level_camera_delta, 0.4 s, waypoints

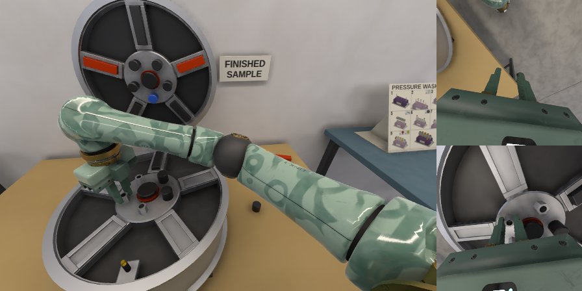R -244 344 283, 0 100 0, 39 0 92, 18. L -503 259 -78, 0 100 -1, -67 0 -74, 35. Base. Head -32 34. Camera 528, 0 56 83, 100 0 0

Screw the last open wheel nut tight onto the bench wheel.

R500499500500598500482 L501500500 B500500500
